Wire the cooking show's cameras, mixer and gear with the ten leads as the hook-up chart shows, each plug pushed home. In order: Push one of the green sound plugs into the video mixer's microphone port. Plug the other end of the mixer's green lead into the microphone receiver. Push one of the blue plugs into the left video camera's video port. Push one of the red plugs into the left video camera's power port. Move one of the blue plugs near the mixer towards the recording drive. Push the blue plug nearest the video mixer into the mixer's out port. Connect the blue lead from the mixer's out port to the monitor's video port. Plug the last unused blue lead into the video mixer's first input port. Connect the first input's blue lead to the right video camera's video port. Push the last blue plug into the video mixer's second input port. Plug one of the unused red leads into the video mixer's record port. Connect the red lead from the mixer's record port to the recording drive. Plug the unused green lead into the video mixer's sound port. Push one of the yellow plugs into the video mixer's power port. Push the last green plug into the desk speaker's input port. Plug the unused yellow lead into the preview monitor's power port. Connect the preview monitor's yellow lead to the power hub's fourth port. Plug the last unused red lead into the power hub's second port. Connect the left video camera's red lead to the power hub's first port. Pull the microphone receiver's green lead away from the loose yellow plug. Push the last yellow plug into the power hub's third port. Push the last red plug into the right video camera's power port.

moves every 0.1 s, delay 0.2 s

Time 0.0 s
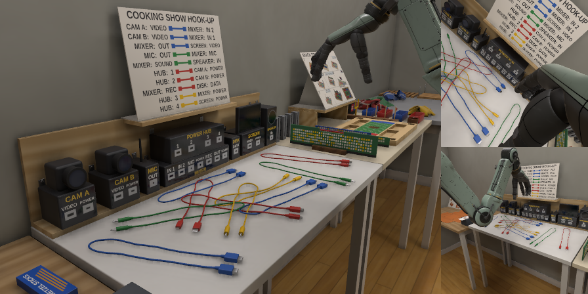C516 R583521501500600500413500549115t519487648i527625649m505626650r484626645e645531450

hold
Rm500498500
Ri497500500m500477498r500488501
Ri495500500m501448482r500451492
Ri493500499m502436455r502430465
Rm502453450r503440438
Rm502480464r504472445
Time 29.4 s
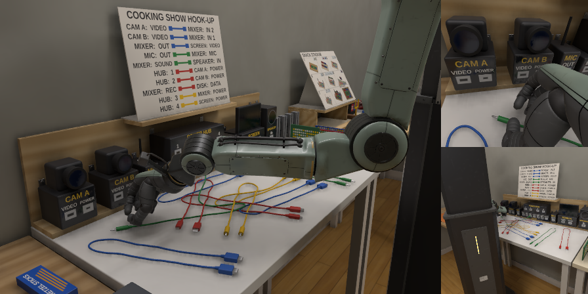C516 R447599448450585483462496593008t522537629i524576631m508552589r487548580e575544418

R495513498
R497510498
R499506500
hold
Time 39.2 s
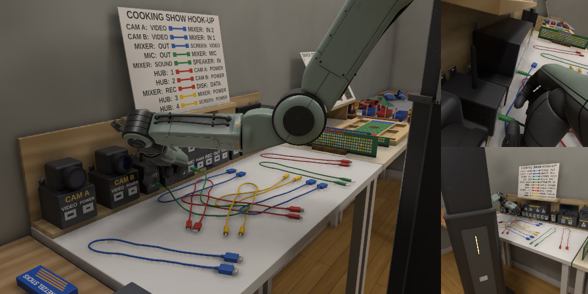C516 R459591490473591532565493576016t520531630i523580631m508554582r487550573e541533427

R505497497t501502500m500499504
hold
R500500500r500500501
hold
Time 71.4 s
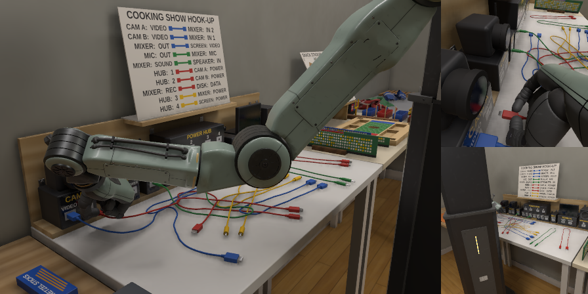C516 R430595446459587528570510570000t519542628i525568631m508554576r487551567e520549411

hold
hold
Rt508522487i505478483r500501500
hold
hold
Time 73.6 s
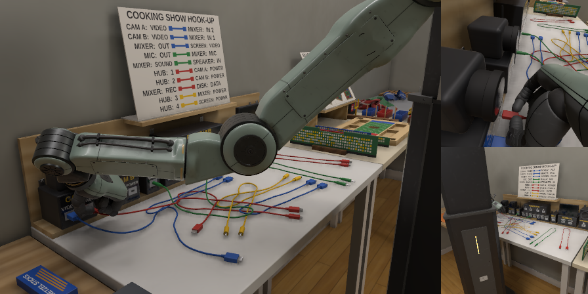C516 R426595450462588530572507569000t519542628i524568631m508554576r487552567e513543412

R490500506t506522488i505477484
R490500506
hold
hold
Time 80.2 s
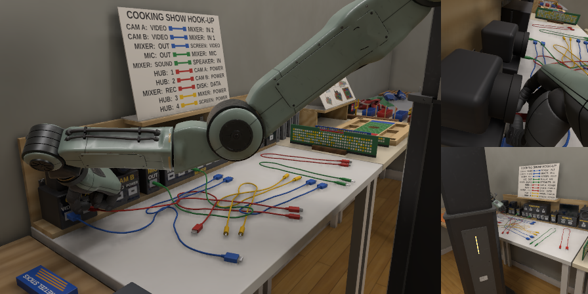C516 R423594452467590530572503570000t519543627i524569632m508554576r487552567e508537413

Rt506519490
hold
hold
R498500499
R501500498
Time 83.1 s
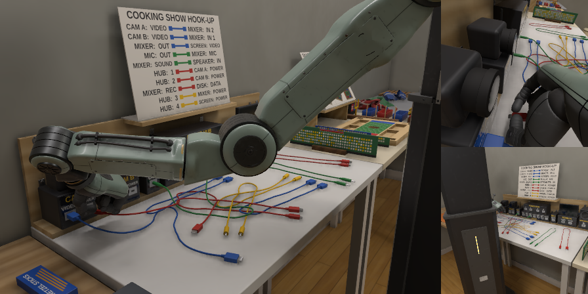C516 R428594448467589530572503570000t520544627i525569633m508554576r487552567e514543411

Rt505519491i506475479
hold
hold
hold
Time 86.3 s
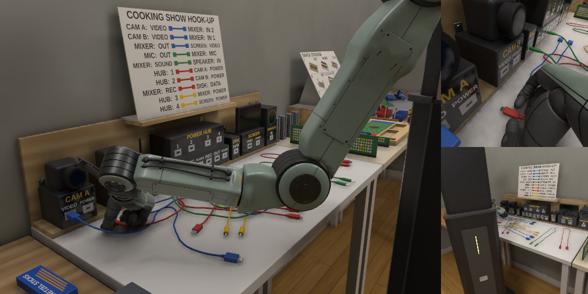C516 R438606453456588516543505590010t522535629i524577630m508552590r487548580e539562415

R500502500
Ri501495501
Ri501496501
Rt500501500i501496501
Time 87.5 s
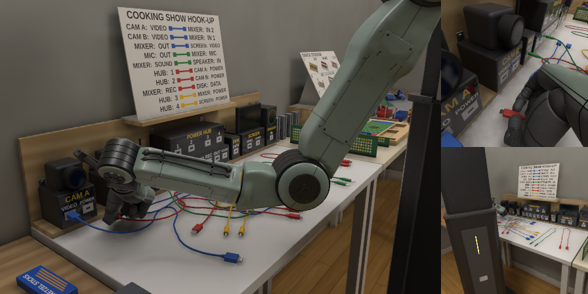C516 R438601453455588516543505590000t521542628i524569630m508552585r487549575e539562415

Rm500500496r500501497
hold
Rm500500497r500501497
R499500499500501500500
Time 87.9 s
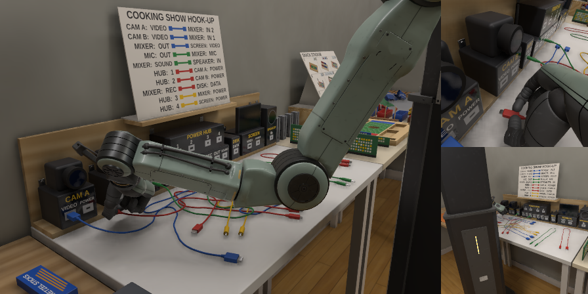C516 R438598453456588516543505590000t521542628i524569631m508552579r487549571e539562415

R498499497500503500500m500501498r500501497
R497498495500505501500
R495497490501508501500
R493497486501511501500t503510496m500502499r500501499
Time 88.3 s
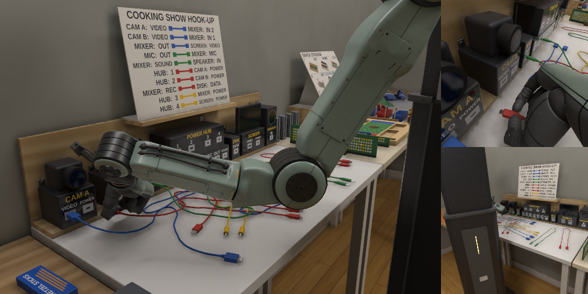C516 R438598452456588517545505589000t521542628i524569631m508552577r487550568e538561415

R491497485501512502500
R490497487501512502500
R491497491501510501500
R493497496501506500500t502511495i502488493
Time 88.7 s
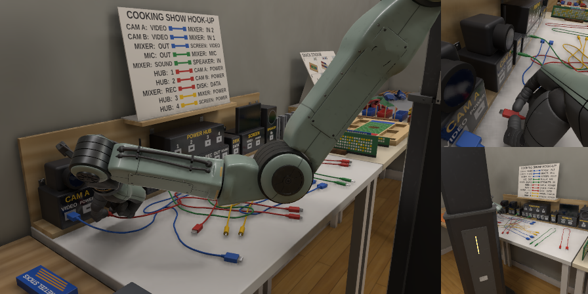C516 R434597447457586526559505580001t522542628i524569631m508554576r487551567e530556412

R495498499500503500500t502510496i502489494
R496499501
hold
hold
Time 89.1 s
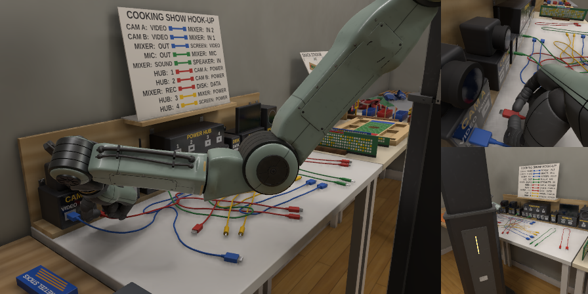C516 R431596445459586531566505575001t522542628i524569631m508554576r487551567e523551410

hold
hold
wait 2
R499500501500499500500
R497500503
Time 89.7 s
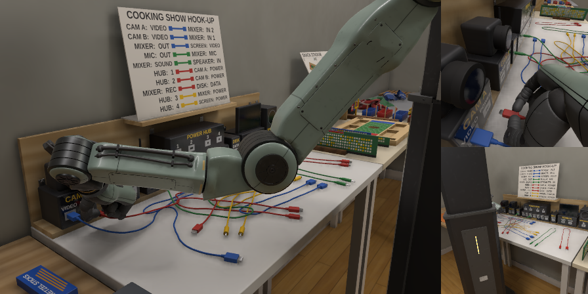C516 R431596446459586530566505575001t522542628i524569631m508554576r487551567e523551410

R495500505500498501500
R494500506501497502500
R495500505
R496499504500498501500
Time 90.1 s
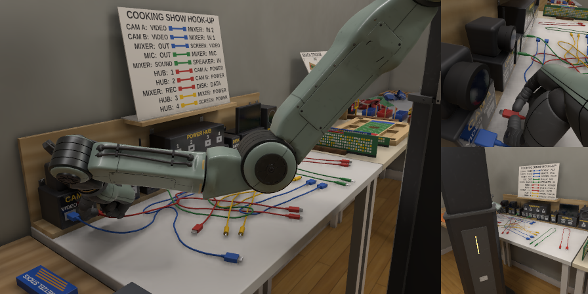C516 R429596447457585529564506577001t522542628i524569631m508554576r487551567e522551411

hold
R500500500
hold
hold
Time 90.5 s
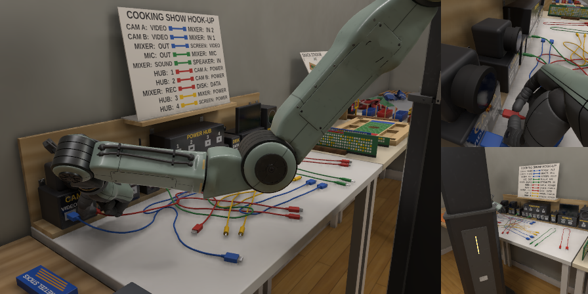C516 R428596449455585529562506578001t522542628i524569631m508554576r487551567e523551411

R499500501
R497500502
R496500502500500501500
R496500502499500502500
R496499502497500503500
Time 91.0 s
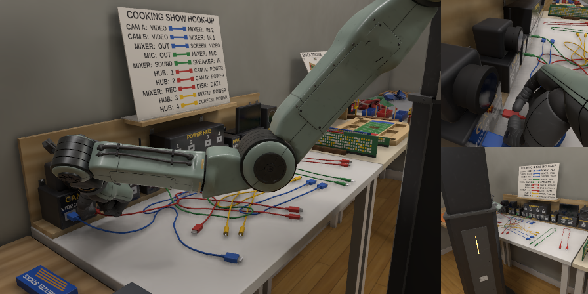C516 R427596449455585529562506578001t522542628i524569631m508554576r487551567e522551412

R496499502497500503500
R497499502t503511495i503486491
Rt504514494i504484490
Rt503518491i504482489
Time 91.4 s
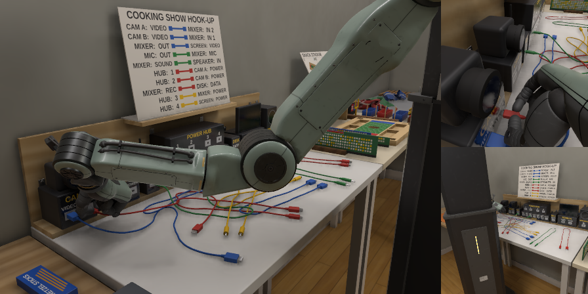C516 R426596449452584526562511578001t521542628i524569631m508554576r487551567e522551412

Rt504520489i505480487
Rt504522488i505478486
R498500501t504523487i505476485
hold
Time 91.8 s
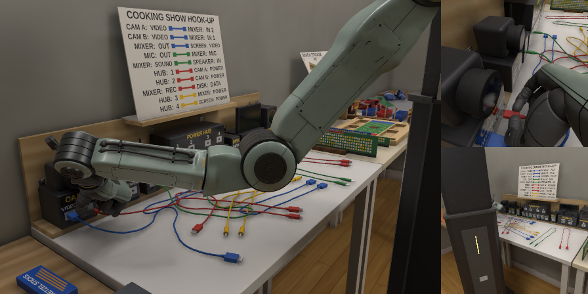C516 R426595449452584526562511578000t521542628i524569631m508554576r487551567e523551413

Rt505523486
R499500500500501500500
R501500498500502500500
R502501498500505501500
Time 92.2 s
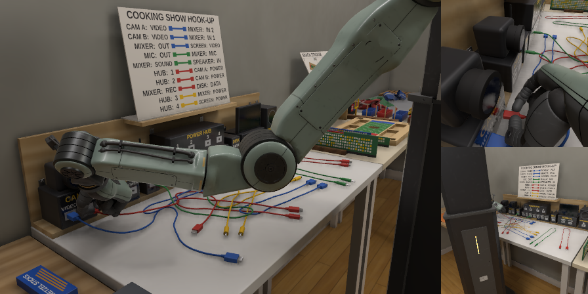C516 R426595450452584526562511578000t521543628i525569632m508554576r487551567e523551413

R503501498501507502500t504520489i504480486m500500499
Rt503516491i503483489m500500498r499501499
Rt503512494i502487492
R500499500t503511495i502488493
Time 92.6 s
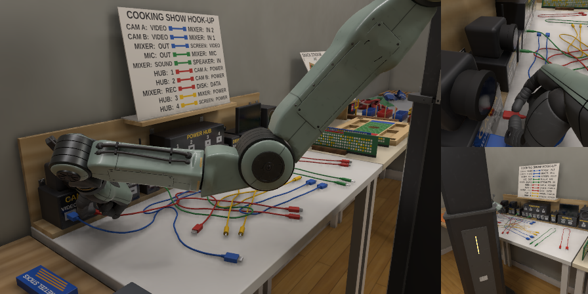C516 R427596449452583531567512573000t521542628i525568632m508555575r487551567e522550412

Rm500500501
hold
Rr500500501
hold
R500500500500501500500
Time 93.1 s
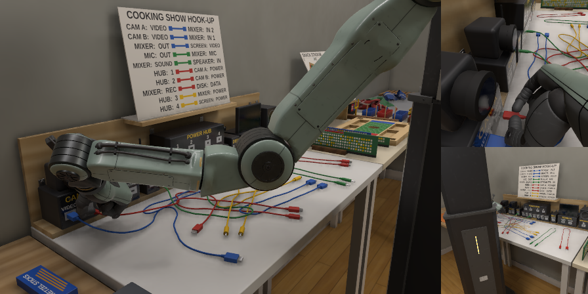C516 R427596449453583531567512573000t521542629i524568632m508555575r486552566e521550412

R500500500502501500500
R500499500504501500500
R500499500505501501500
R500499500505501501500
R501500500504501500500
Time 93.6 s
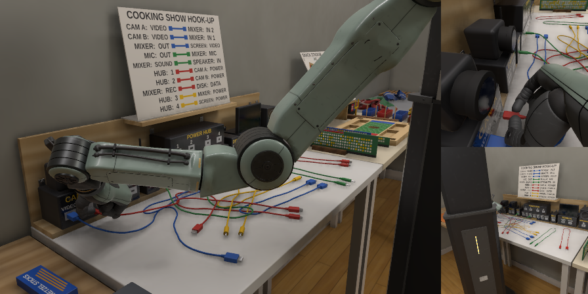C516 R427595449453582534568509573000t521542629i524568632m508555575r486552567e521550411

hold
hold
R498500501
R497500502499500499500
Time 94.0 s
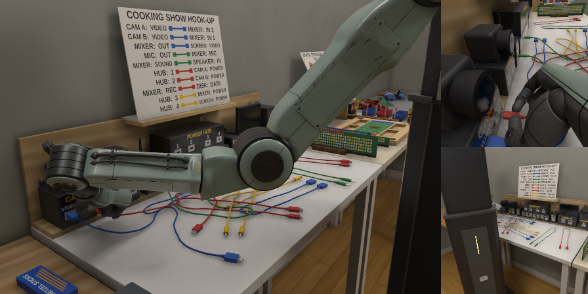C516 R427595449453579539569506572000t521542629i524568632m508555575r486552567e521549410

R497500503498500500500
R497500503498500501500t503513494i503487492m500500501
R497500503t503515492i503485490
R497500502499501501500t504517491i504482489
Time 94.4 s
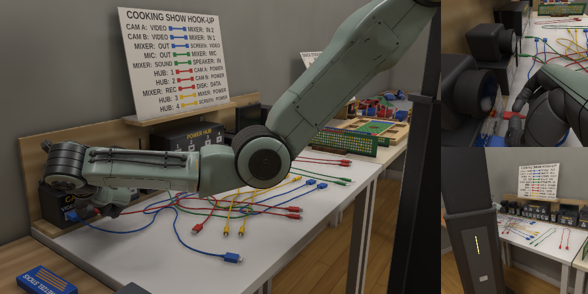C516 R426595450453580537569507572000t521542629i524568632m508555575r486552567e520549410

Rt505520489i502480486
R498500501500500500500t506521488i501478485
Rt507524486i505475482
hold
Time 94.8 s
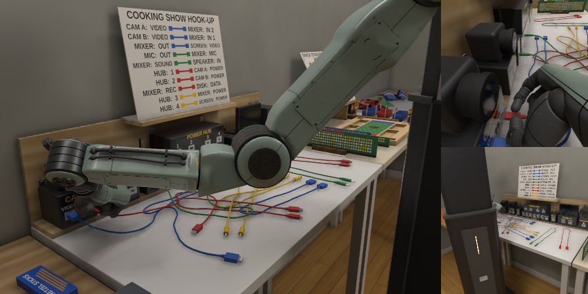C516 R426595450452580536569509572000t519543628i525569632m508555576r486552567e519548411

hold
R501501499
R504500497
R509500494t506522487i505476483
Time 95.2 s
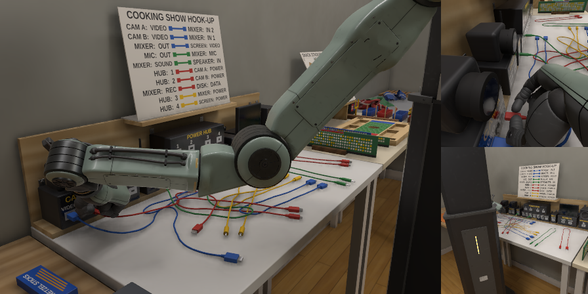C516 R426595450452580536569508572000t519543628i525569633m508555576r486552567e520548411

R512501493500500499500t505518490i503480486m500500498r500500499
R514504496500499497500t505514493i503484490
R514506500499498495500t504511495i502487492
R515510505499497493500
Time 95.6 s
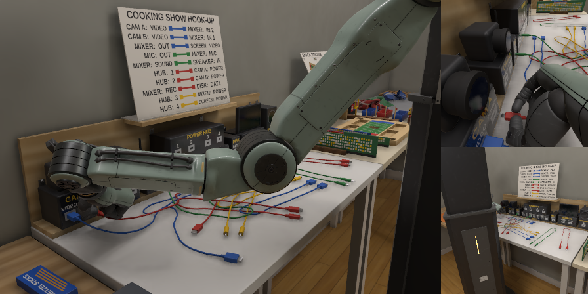C516 R429595448453580536569508572000t519543628i525569633m508555575r486552567e523551410

R514512508499497492500m500500501r500500501
R511514506500498493500
R506513503500499496500
R502510501
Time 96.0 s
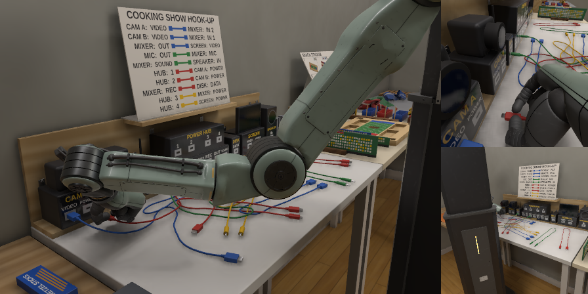C516 R436600449460585533566502575000t520542629i524568632m508555574r486552566e527554411

R500506500
hold
R500500500
hold
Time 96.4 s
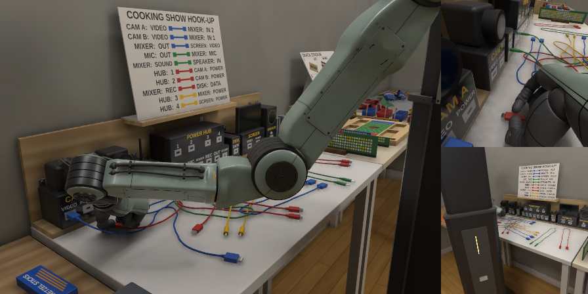C516 R437604450462587533566500575000t520542629i524568632m508555575r486552567e527555412

hold
Rt501506497i501493496
Rt500501500i500499500
Rt500499500i500501500
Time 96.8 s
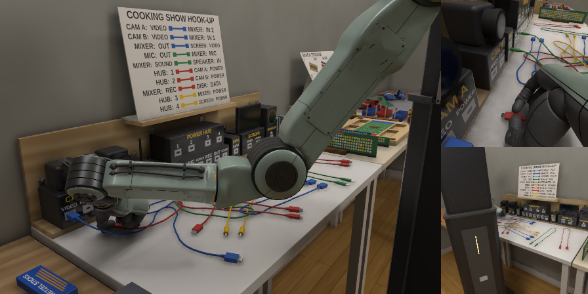C516 R437604450462587533566500575000t520542629i524568632m508555575r486552567e527554412

hold
Rt500498500i500502500
Rt501497500i500504499m500499504r500499503
Rt501494500i499507499m500498508r501497507
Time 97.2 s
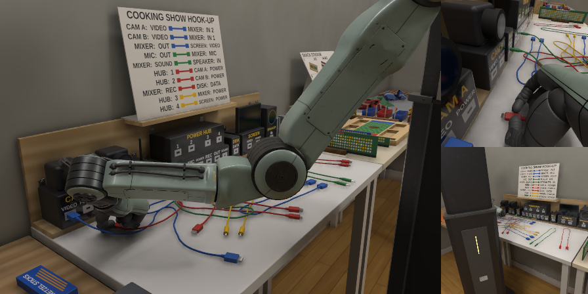C516 R437604450462587533566500575001t520542629i524569632m508555575r486552567e527554412

Rt502493500i499507498m500498509r501497508
Rt501496500m500499509r501498508
Rt501499500m500500506r500499506
Rm500500504
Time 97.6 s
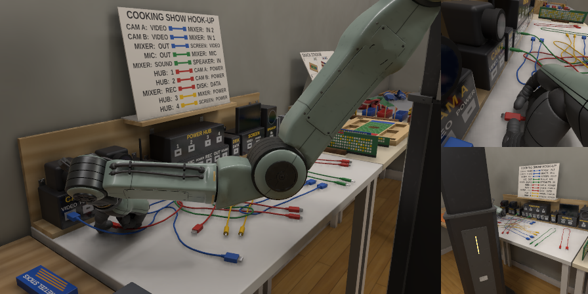C516 R437604450462587533566500575010t521535629i523576631m508552584r487549574e527554412

R501500500500499499500m500500502
R501500500500497499500r500500501
R502499499499495498500
R503499499499494497500
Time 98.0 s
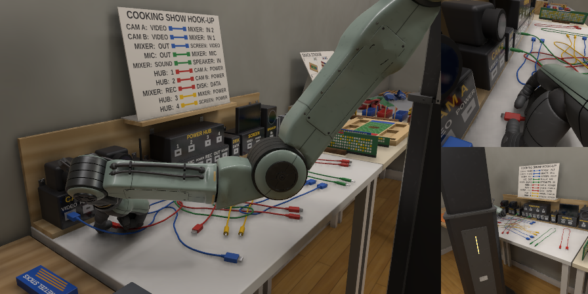C516 R438604450463587532565500576011t522535629i523578630m508552589r487548579e527555412

R502499499499494497500
R501499500499495498500
R500499500
hold
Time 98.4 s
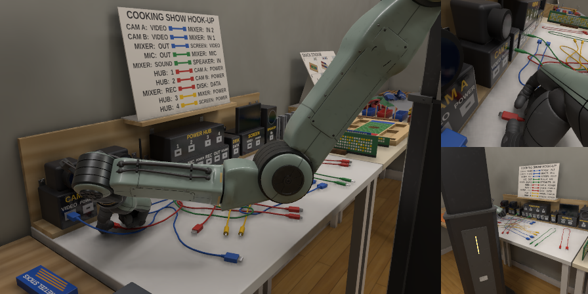C516 R438604450463589528558499581011t522535629i523578630m508552589r487548580e530556412

hold
hold
R500500500501499499500
R500501500501497498500
R500502499501496497500
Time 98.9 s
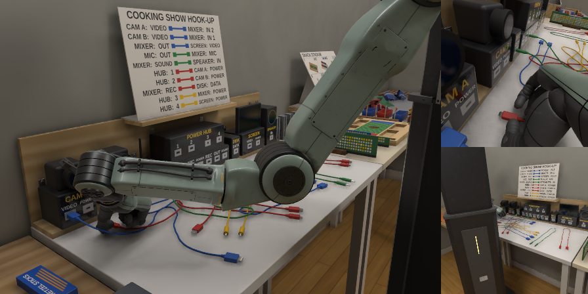C516 R439604450464589527557498582011t522535629i523578630m508552589r487548580e531557412

R501504499502496498500
R500504500501497499500
R500503500
R500501500
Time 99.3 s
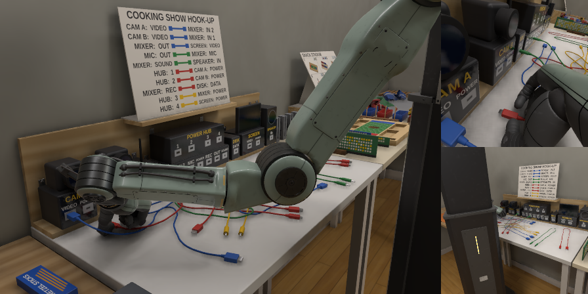C516 R439605449465590527552494585011t522535629i523578630m508552589r487548580e532557412

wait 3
Rt500501500
R500501500t500503500i500497500
R500502500t500505500i501495500
Rt500504500
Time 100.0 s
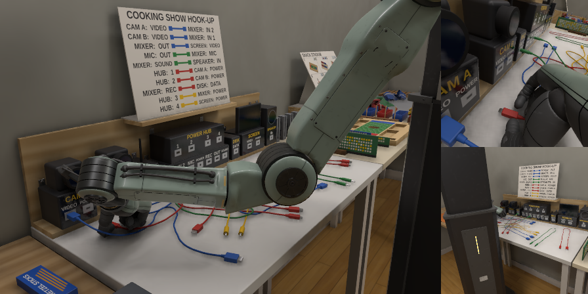C516 R439606449465590527552495586010t522535629i523578630m508552589r487548580e532558412

Ri500495500
Ri500495500
Rt499501500i500495500
Rt499502500i501495500
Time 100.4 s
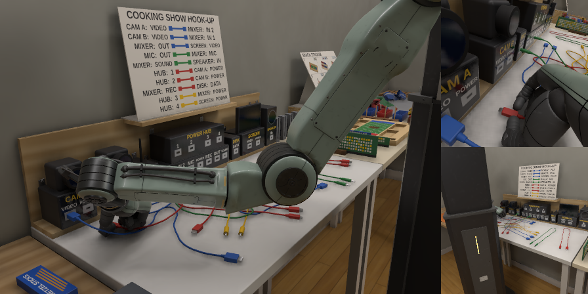C516 R439606449465590527552495586003t523540628i524572630m508552589r487548580e532558412

Rt500502499i501496498
Rt501512494i503489493m500500497r500500497
Rt502520489i504482487m500500496r500500496
Rt502520489i503482488
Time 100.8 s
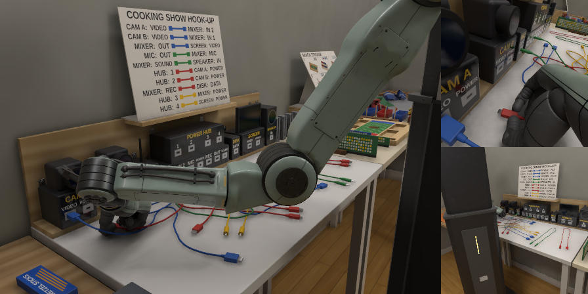C516 R439606449465590527552495586001t523540628i525568631m508552589r487548580e532558412

Rt501518491i502483490m500500496r500500497
Rt502516493i503485492m500500496r500500497
R500499500t502519490i503482489m500500496r500500497
R500497500t503521489i505480487m500500496r500501497
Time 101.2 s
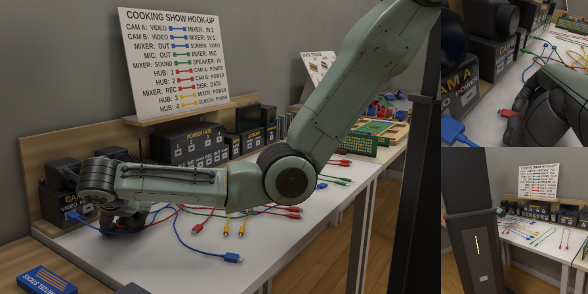C516 R439606449465590527552495586000t523541628i525568630m508552584r487549575e532558412

R499492499m500500496r500501497
R497484497t502517491i503484490r500501497
R494481495499502501500t502512494i503487493m500500497r500501497
R492484494497506503500t502510495i502489494m500501497r500501497
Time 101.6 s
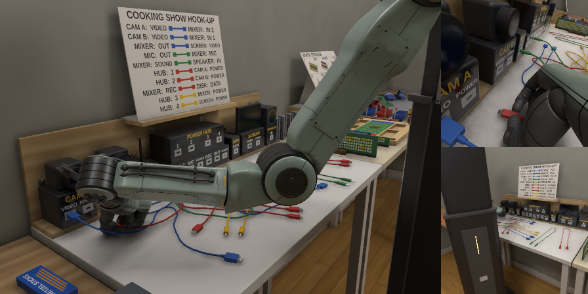C516 R439604449465590527552495586000t522541628i524568631m508552579r487549571e532558412

R489488494496509505500
R487492494496510507500m500502499r500501498
R487496498496509506500t502512495i501488493
R488498503497505503500t502510495i501489493
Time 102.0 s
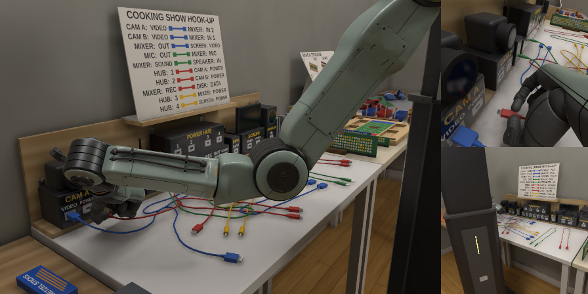C516 R435597447463589526558500581000t523542628i526568631m508553575r487551568e527554411

R491499505t502512495i501488493r500501500
R494500504t502510495i501489493
R496500502
hold
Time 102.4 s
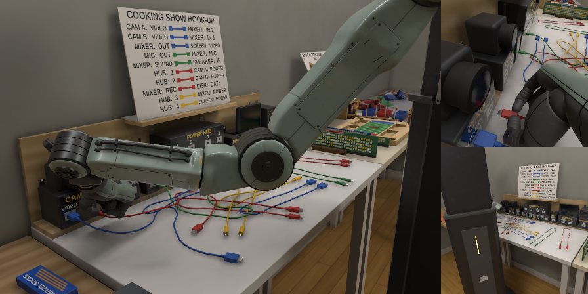C516 R430596447460588526565507576001t522541628i524568631m508554575r487551567e521550412

hold
hold
hold
R499499501501500501500
R498498502502500501500
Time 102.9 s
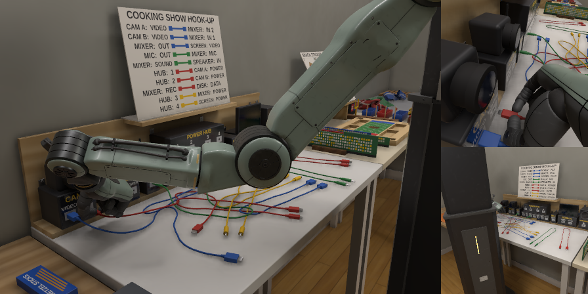C516 R429596448460588526565507576001t522541628i524568631m508554575r487552567e520549412

R498499502502500500500
R498499502502500500500
hold
hold
